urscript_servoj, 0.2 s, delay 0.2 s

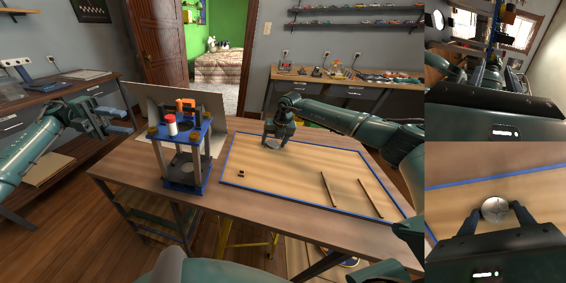R joints 81 56 -83 77 -101 82 -133, 554 -405 21, 14 -7 -99, -44 -90 0, 74. L joints 65 33 -45 63 -31 99 -165, 491 129 236, -45 -89 0, -1 0 100, 42. Torso joints 273. Base. Head -13 38. Camera 113 -20 434, 77 -18 -61, -23 -97 0
servoj([1.4087, 0.9820, -1.4545, 1.3381, -1.7654, 1.4234, -2.3255]) # right
rq_move(84) # right
servoj([1.1382, 0.5716, -0.7917, 1.0927, -0.5422, 1.7311, -2.8810]) # left
rq_move(158) # left
set_torso([0.273])
set_base([0.000, 0.000, 0.0000])
set_head([-0.2323, 0.6619])

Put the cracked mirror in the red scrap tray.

servoj([1.4081, 0.9854, -1.4549, 1.3429, -1.7708, 1.4167, -2.3223]) # right
rq_move(207) # right
set_base([0.000, 0.000, -0.0003])
